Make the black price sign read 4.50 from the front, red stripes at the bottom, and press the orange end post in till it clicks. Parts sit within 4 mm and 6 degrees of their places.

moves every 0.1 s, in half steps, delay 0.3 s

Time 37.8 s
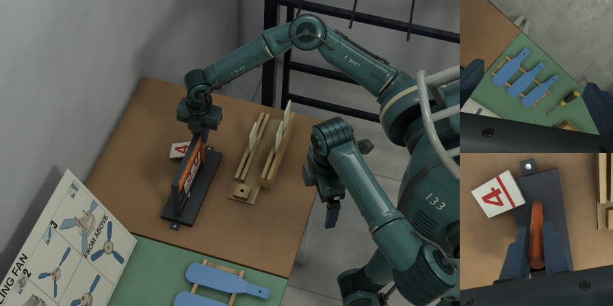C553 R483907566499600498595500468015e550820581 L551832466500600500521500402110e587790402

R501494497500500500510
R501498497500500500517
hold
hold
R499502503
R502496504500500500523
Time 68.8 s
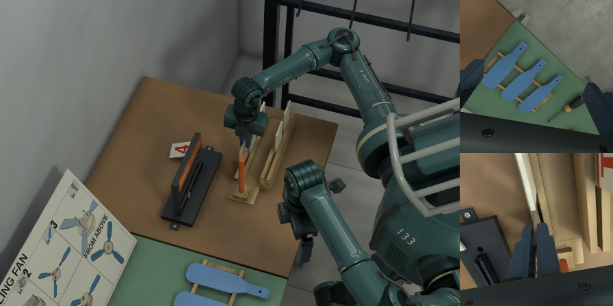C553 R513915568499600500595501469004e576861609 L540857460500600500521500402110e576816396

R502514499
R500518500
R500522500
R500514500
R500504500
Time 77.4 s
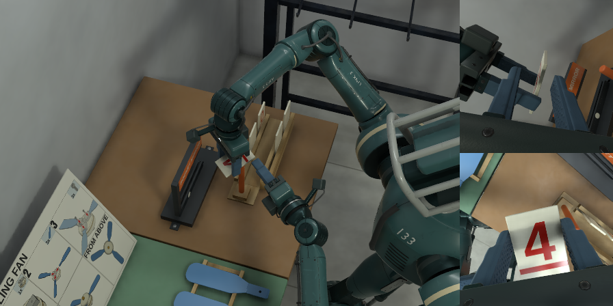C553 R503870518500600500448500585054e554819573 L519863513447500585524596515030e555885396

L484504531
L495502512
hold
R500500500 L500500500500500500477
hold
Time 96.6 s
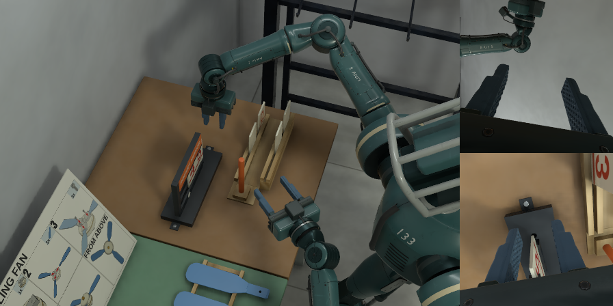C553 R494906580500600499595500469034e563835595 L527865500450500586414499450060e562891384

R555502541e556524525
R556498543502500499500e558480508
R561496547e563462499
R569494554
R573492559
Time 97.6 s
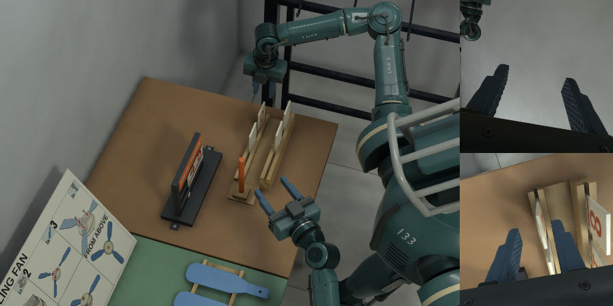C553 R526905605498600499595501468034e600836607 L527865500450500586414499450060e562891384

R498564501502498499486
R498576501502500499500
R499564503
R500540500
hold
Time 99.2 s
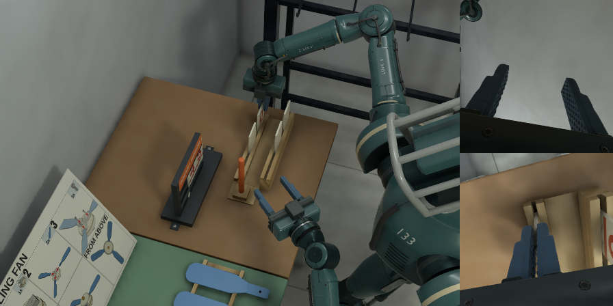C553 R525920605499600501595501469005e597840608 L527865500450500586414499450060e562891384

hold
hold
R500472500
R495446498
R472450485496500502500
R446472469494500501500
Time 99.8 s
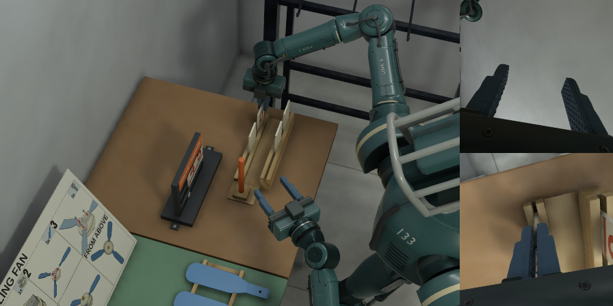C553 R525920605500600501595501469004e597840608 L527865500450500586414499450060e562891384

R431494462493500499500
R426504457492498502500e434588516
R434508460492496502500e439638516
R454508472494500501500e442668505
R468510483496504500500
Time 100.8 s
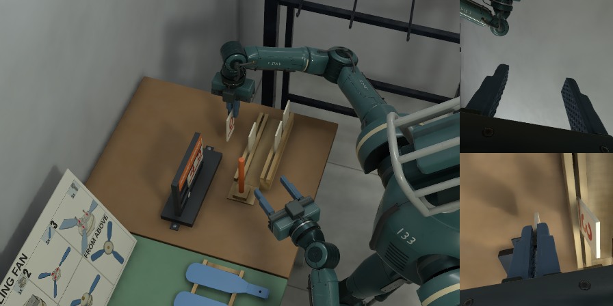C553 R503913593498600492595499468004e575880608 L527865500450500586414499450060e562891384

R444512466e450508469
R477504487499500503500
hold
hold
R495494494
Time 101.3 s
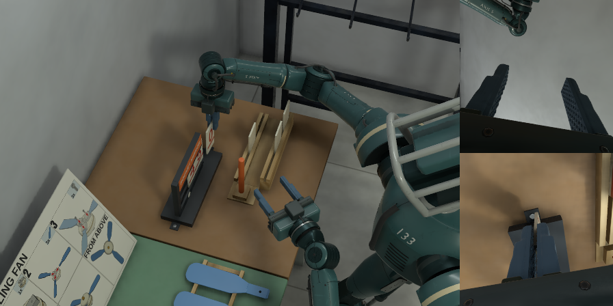C553 R489916584498599487595498469004e560887600 L526865500449500586414499449060e562891384

R488490486499500503500e488494495
R485494476e487488496
R488498472e489490497
R493500481e492494497
hold
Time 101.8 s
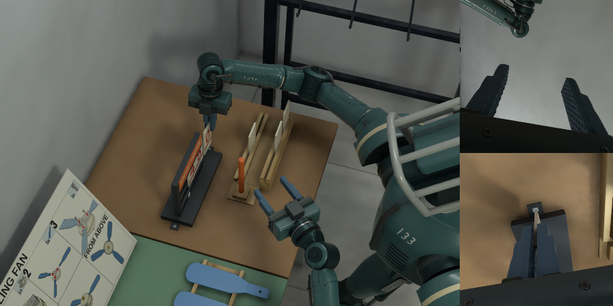C553 R487915582496599487595500469004e560886599 L527865500450500586414499450060e562891384

hold
hold
hold
R502500495
R501502488502500499500
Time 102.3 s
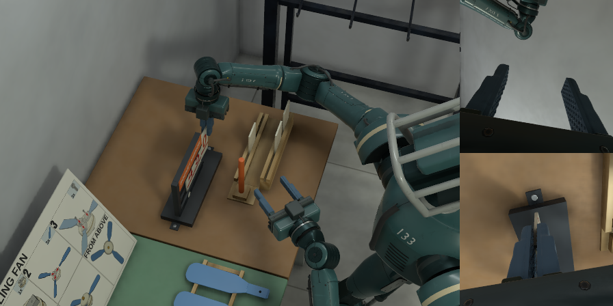C553 R486914578495599486595500469004e558885599 L527865500450500586414499450060e562891384

R498504488
R495506487504500498500
R494498480513500495500
R492492472523500493500e466486477
R487492462520498494500e465484475
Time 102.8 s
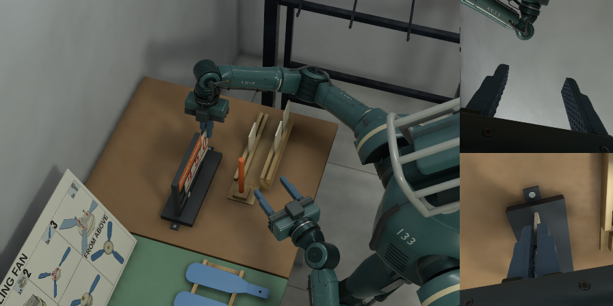C553 R485915576496599487595500469004e558885598 L527865500450500586414499450060e562891384

R485496458510500497500e471486479
R491498473
hold
R500500500
hold
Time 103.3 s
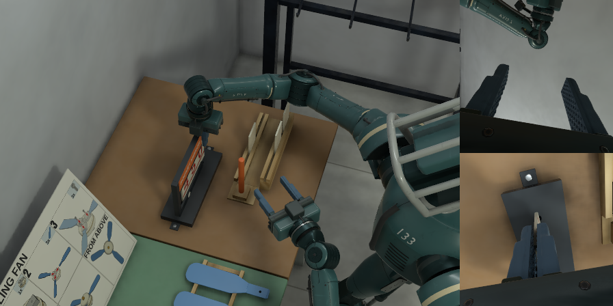C553 R483913568499600501595501469004e550883593 L527865500450500586414499450060e562891384

R500500500500500500512
hold
hold
hold
R500500500498500501500
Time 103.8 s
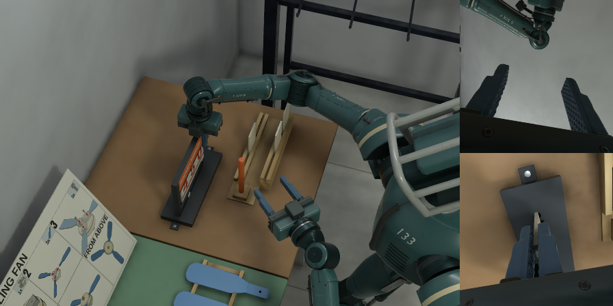C553 R483913567499600500595501469011e550883592 L527865500450500586414499450060e562891384

R502506508486500503500
R506512515472498508500
R505516518465500511500
R506512515468500512500
R503506510481500507500
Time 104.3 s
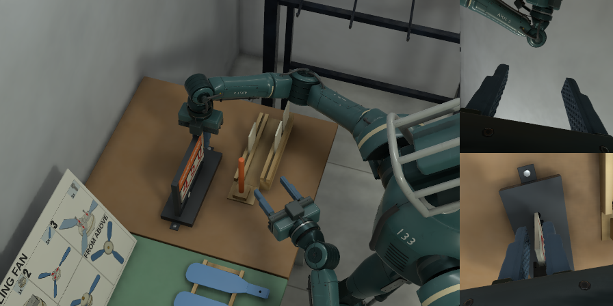C553 R483914568498600493595500469016e551883594 L527865500450500586414499450060e562891384

hold
R500500500498500501500
R500500500500500500484
R500500500500500500500
hold
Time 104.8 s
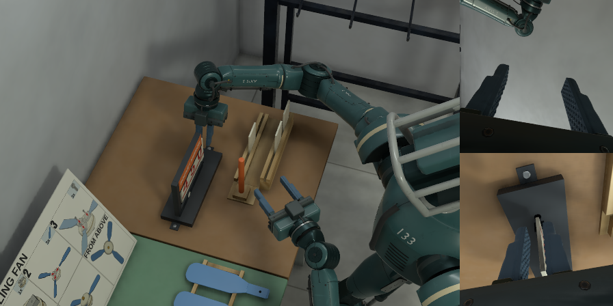C553 R484916571491596475595500469016e559883600 L527865500450500586414499450060e562891384

hold
R499500498
R496500488
R493500477
R490500472
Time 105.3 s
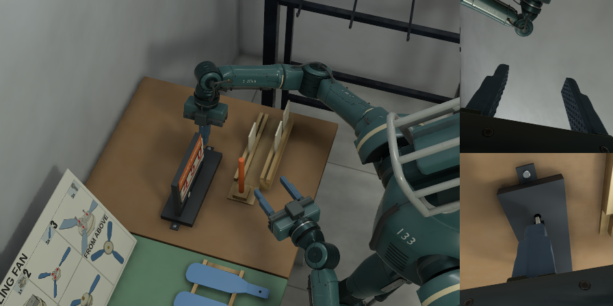C553 R484916571491596475595500469000e560883600 L527865500450500586414499450060e562891384

R491500473
R496500484
R499500494
hold
hold
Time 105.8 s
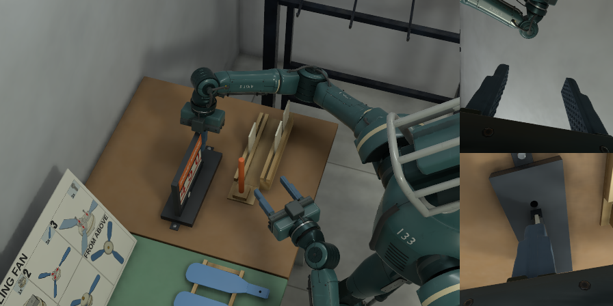C553 R482916565491596475595500469000e557884598 L527865500450500586414499450060e562891384

R507484523
R518468543500500500540
R531456529504500498540
R542452494509500495540
R552448471513500495533
R558450459513500495500
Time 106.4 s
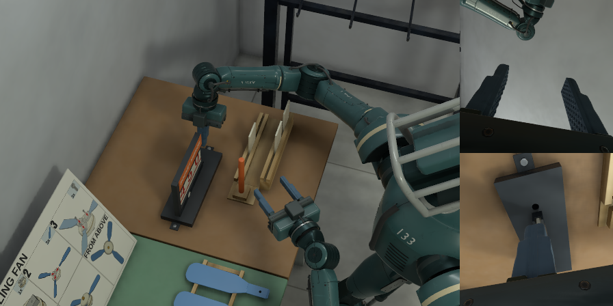C553 R484913569491596475595501469002e558883599 L527865500450500586414499450060e562891384

R559452449513500495500e503476505
R556454444513500495500e496468502
R554460438512500494500e487464496
R550466431512500494500e476466488
R542470424512500494500e464470478
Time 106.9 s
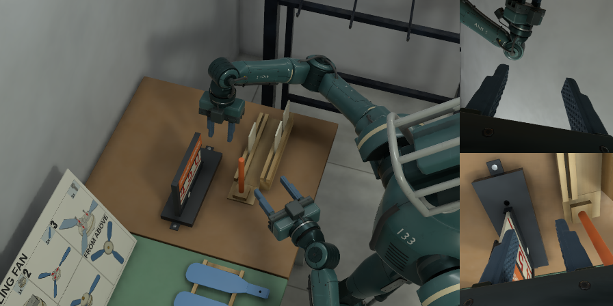C553 R498900562494599486595501469044e561877602 L527865500450500586414499450060e562891384

R531476425511500494500e458468470 Le501498497
R517488451507500496500e470480477
Re488494490
hold
hold
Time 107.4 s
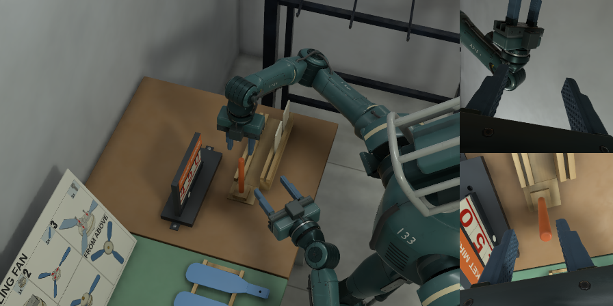C553 R510891544499600498595501469044e554868598 L527865500450500586414499450060e562891384

hold
hold
R497524499e510496506
R496550500501500502486e514498511
R496568500
R498572501
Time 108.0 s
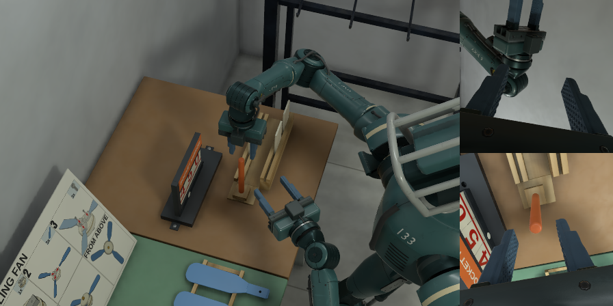C553 R511890542500600499595500469044e552867596 L527865500450500586414499450060e562891384

R500548500
hold
hold
R500500500500500500470
hold
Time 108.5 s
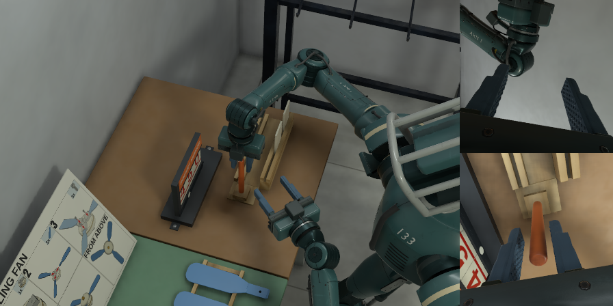C553 R510906542499600500595501469030e556870599 L527865500450500586414499450060e562891384

hold
hold
hold
hold
hold
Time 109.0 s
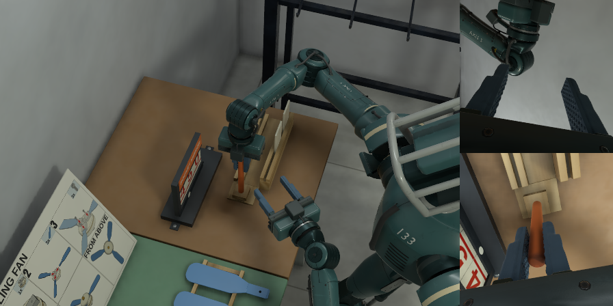C553 R510906541499600499595501469016e556870599 L527865500450500586414499450060e562891384

hold
R500468500
R497440504
R484448522496500500500
R469476545490500503500
R455494566487500505500
R450504573487500505500
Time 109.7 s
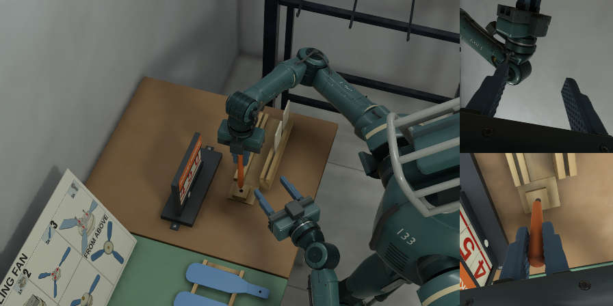C553 R510898542499600499595501469015e555868598 L527865500450500586414499450060e562891384

R447512577487500505500
R447516577488500506500
R447520577486500507500
R453522570488500506500
R470516542493500504500
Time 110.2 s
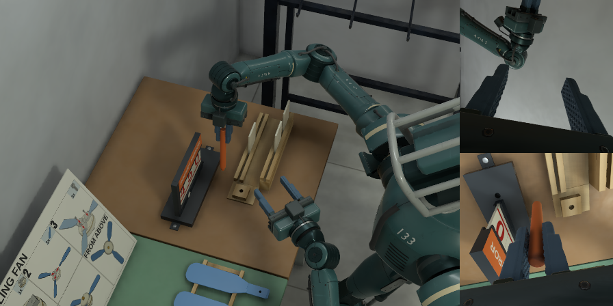C553 R497898561496599486595500469015e560868602 L527865500450500586414499450060e562891384

R490506512
hold
hold
hold
hold
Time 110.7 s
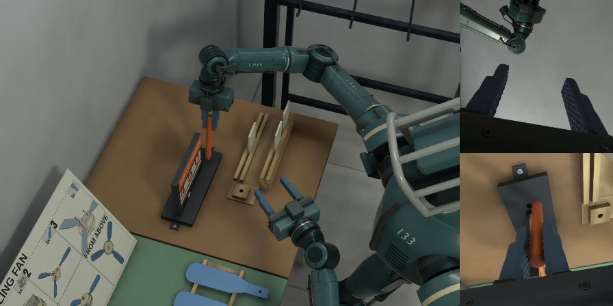C553 R488901572493598479595501469015e562870603 L527865500450500586414499450060e562891384

hold
hold
R499500498
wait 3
R482506496
R468510494502502499500
R475512495
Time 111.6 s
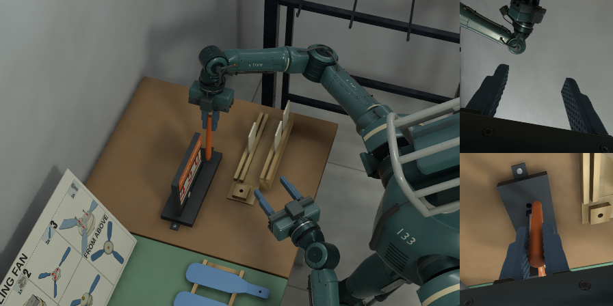C553 R488901572493598479595501469015e562870603 L527865500450500586414499450060e562891384

R490510498
R500506500504500500500
R501504497508500498500
R494502485519500493500
R492504475527500491500e460490471
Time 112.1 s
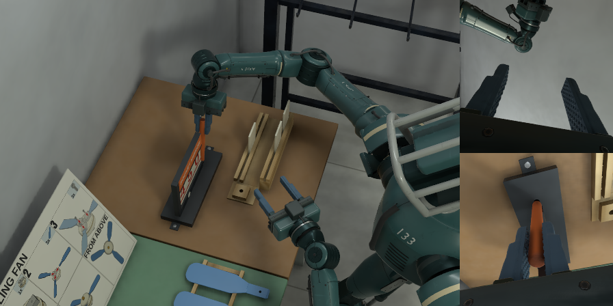C553 R484904571493598480595500468015e557870600 L527865500450500586414499450060e562891384

R493502479520500494500
R498500492
hold
hold
R498502496504498498500
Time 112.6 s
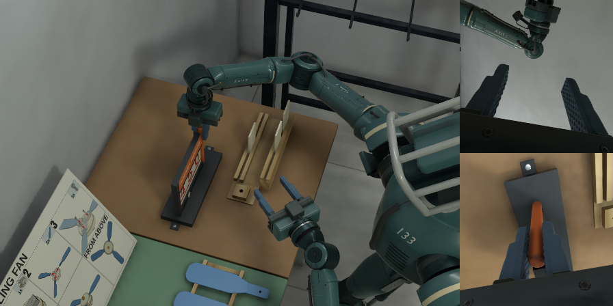C553 R482904567498600496595501468015e551869596 L527865500450500586414499450060e563891384

R496506493505498497500
R497512495505500497500
R498516496
R501520497
R500526500498500501500
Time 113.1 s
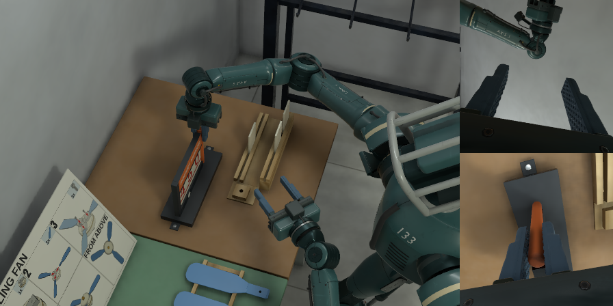C553 R482905566499600499595500469015e550869595 L527865500450500586414499450060e563891384

R500528500
hold
hold
R501518502
R501510502
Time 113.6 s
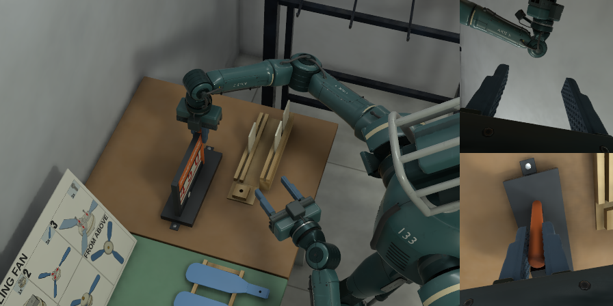C553 R482906566498600499595501469015e550870595 L527865500450500586414499450060e563891384

R500502500
R500494500
hold
R500492500
hold
hold
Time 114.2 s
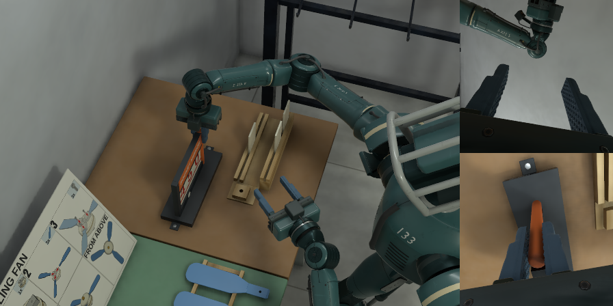C553 R482906566499600498595501469015e550870594 L526865500450501586414499450060e563891384

R500496500502500499510
R500500500502500499517
hold
hold
hold
R502496504500500500523
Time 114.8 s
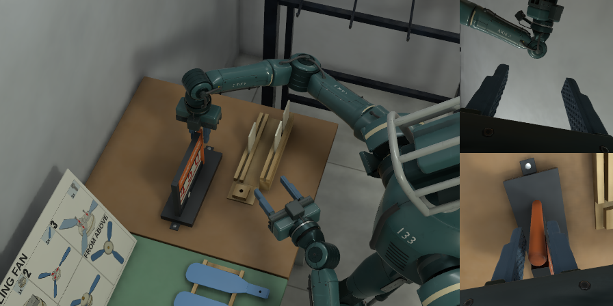C553 R482906566499600499595501469030e550869594 L527865500450500586414499450060e563891384

R508464516
R518432527500500500539
R536420522
R552426509
R560430503e534472523
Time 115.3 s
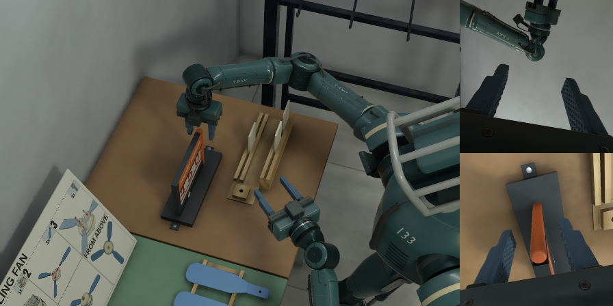C553 R483901568499600499595501469054e550869595 L526865500450500586414499450060e563891384

R560436498e539456523
R539458498497500499500e525470514
R515486499e506490503
Re500498500
hold
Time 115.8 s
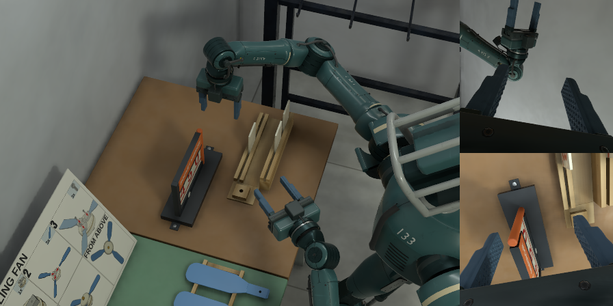C553 R497882570498600499595502469080e558861600 L527865500450500586414499450060e562891384

hold
hold
hold
hold
hold
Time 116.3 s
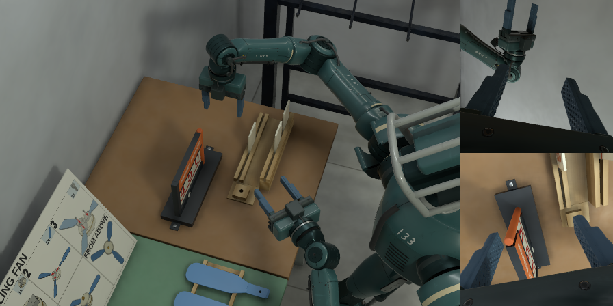C553 R498881570499600499595500469080e559860601 L527865500450500586414499450060e562891384

hold
hold
hold
hold
hold
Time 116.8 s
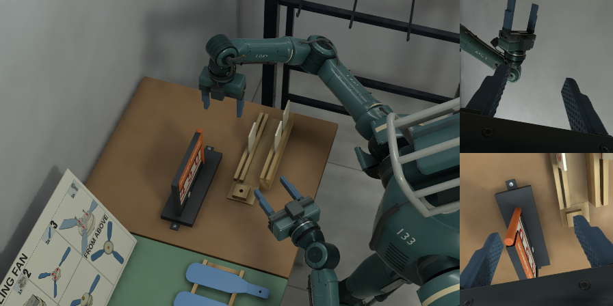C553 R498881570499600498595500469080e559860601 L527865500450500586414499450060e562891384

done
